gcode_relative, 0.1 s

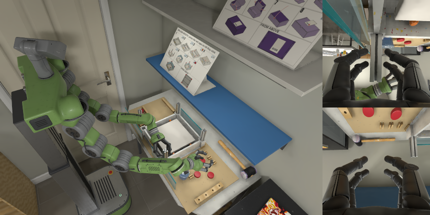R 642 -535 228, 87 0 -50, 0 100 0, 37, tips 18 -27 146, 18 27 146, -18 27 146, -18 -27 147. L 483 -330 137, 0 -85 -53, 100 0 0, 37, tips 18 26 146, 18 -27 146, -18 -27 147, -18 26 147. Base. Camera 113 -908 1240, 36 61 -70, 86 -51 0

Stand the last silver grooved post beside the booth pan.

T1 G91 G1 X0.0 Y0.0 Z0.0 A0.0 B0.0 C0.0 S37.5
T2 G91 G1 X-0.2 Y4.5 Z4.7 A0.0 B0.0 C0.0 S37.7
